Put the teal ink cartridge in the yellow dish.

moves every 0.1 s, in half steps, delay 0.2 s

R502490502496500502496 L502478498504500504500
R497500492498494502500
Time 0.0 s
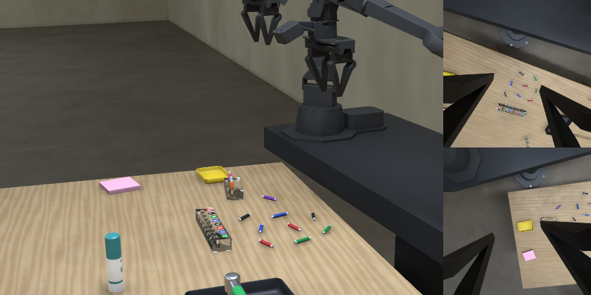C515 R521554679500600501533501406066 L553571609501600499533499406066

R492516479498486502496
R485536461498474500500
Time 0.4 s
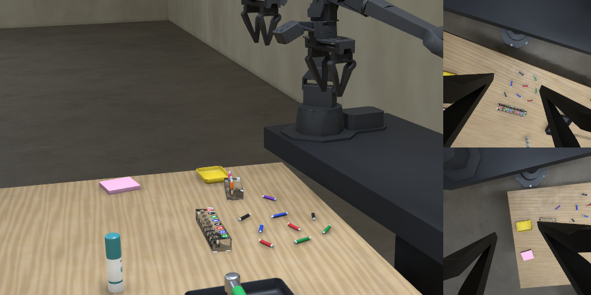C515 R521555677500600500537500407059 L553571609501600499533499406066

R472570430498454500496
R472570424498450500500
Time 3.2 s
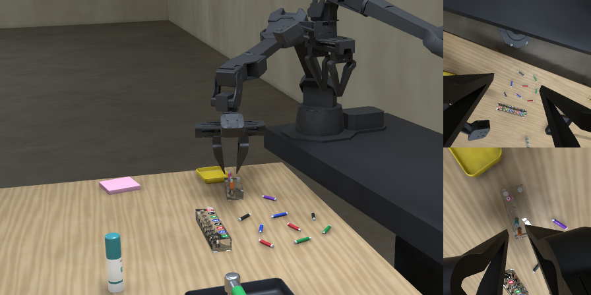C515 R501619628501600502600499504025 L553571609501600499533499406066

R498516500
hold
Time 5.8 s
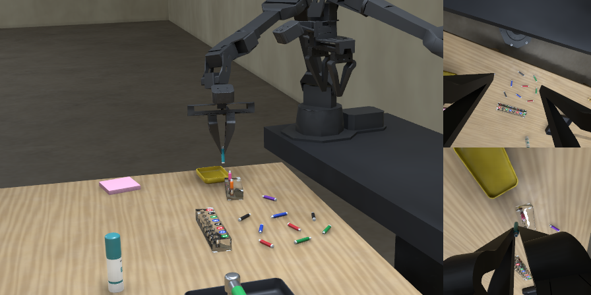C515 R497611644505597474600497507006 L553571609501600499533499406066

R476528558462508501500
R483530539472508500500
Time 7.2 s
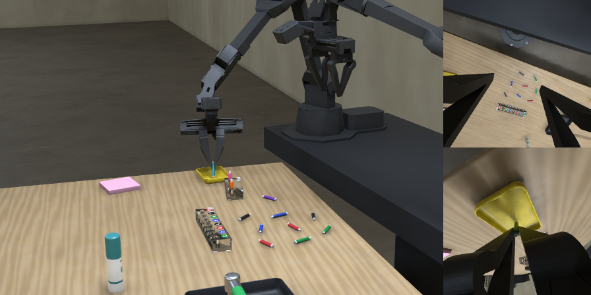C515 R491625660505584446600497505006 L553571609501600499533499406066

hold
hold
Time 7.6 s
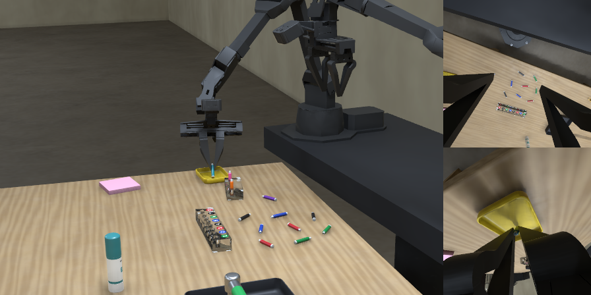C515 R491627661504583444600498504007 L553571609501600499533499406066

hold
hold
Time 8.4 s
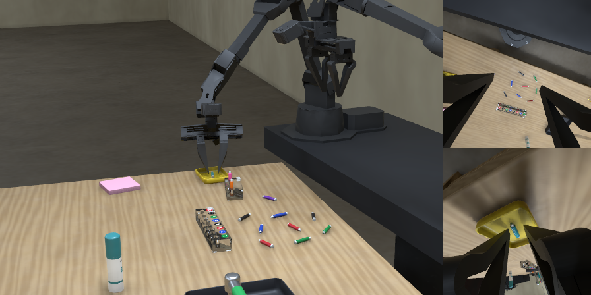C515 R492629662506584446600496504022 L553571609501600499533499406066

R498354504519498513500
R507356513527496512535
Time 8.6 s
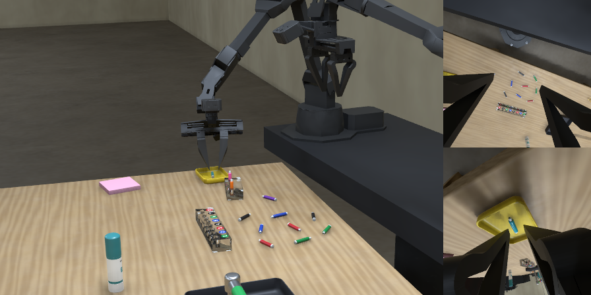C515 R492624662506584446600496504022 L553571609501600499533499406066

R509366517525496512500
R509382517521498512500
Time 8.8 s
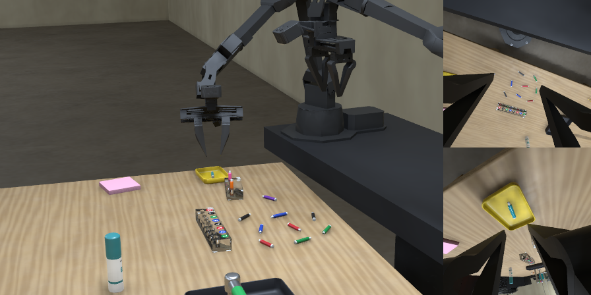C515 R492616663505587451600496504033 L553571609501600499533499406066

R505410510
R500434504
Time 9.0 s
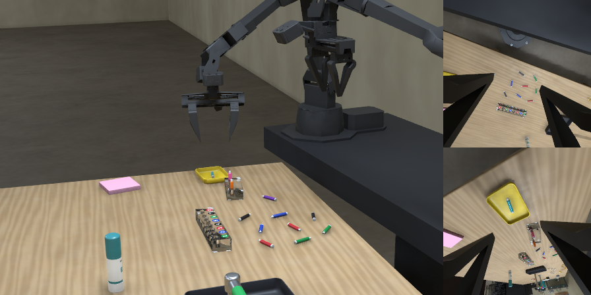C515 R493608664505591460600496504066 L553571609501600499533499406066

R498450498499498508500
hold
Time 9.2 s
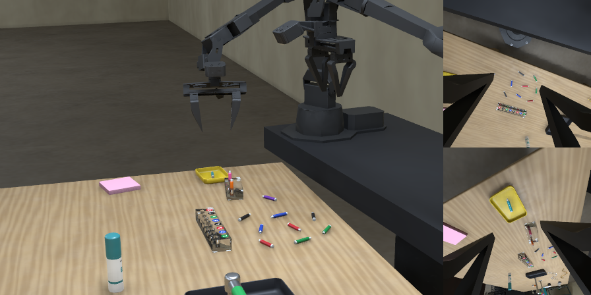C515 R494603666504594465600497504066 L553571609501600499533499406066

hold
hold
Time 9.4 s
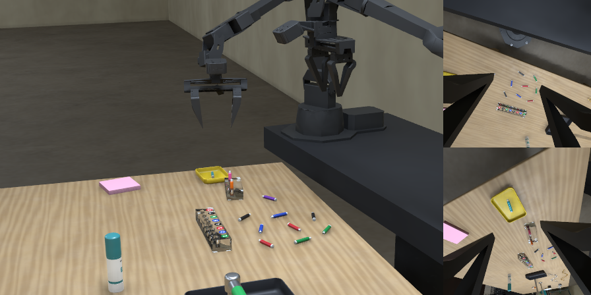C515 R494602667504594467600498504066 L553571609501600499533499406066

R495462492493500509500
hold
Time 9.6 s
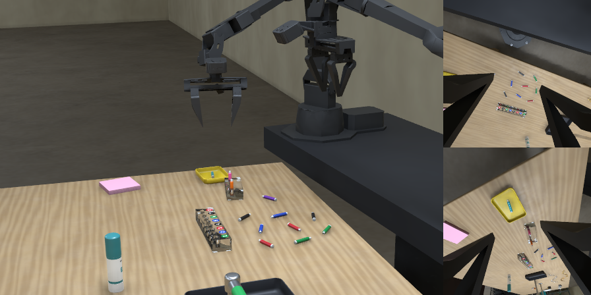C515 R494602667504594467600497505066 L553571609501600499533499406066

hold
hold
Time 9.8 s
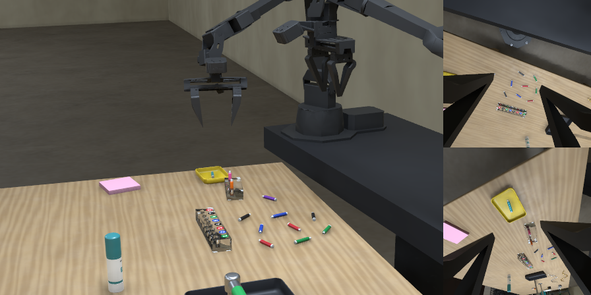C515 R494602667504594467600497505066 L553571609501600499533499406066

hold
R496464494
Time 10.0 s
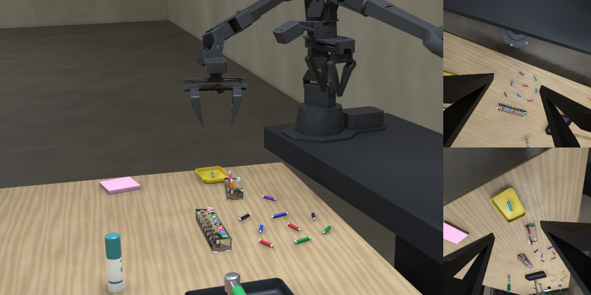C515 R494602667504594467600498505066 L553571609501600499533499406066

hold
hold
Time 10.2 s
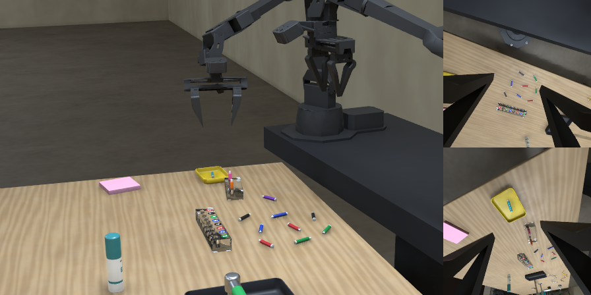C515 R494602667504594467600498505066 L553571609501600499533499406066

hold
hold
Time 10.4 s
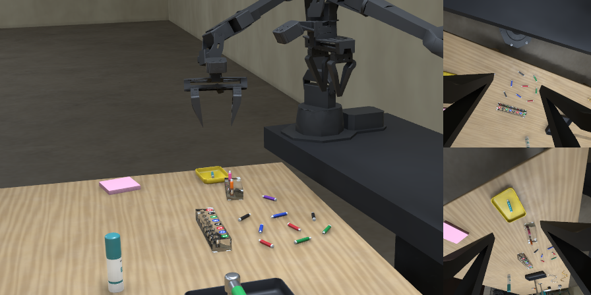C515 R494602667504594467600498505066 L553571609501600499533499406066

done
